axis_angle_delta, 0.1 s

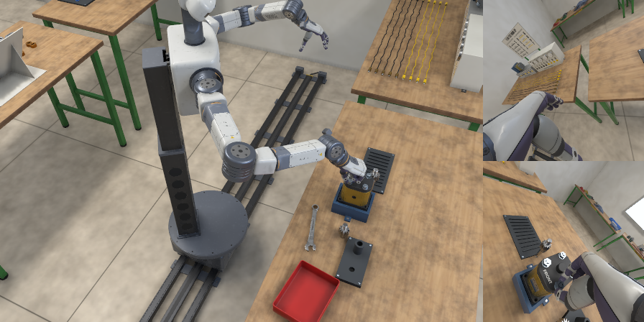R 535 -498 182, -1 -1 -100, 100 -6 -1, 4, tips 15 33 124, 17 60 126, 7 44 64, -10 42 56, -22 41 51. L 590 205 297, 0 0 -100, -100 0 0, 96, tips 15 12 123, 21 -106 124, 4 -106 125, -13 -107 122, -28 -104 102. Base. Camera 9 -1438 1372, 9 68 -73, 99 -17 -3

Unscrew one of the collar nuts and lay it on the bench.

right position: 0.0 0.0 0.0; rotation: 0.04 -0.01 1.00 19.4; gripper: 0.0; thumb: 0.1 1.2 -0.4; index: 0.1 -1.5 -0.5; middle: 0.0 0.1 -0.1; ring: 0.0 0.1 -0.1; little: 0.0 0.1 0.0
left position: 0.0 0.0 0.0
base: 0.0 0.0 0.0
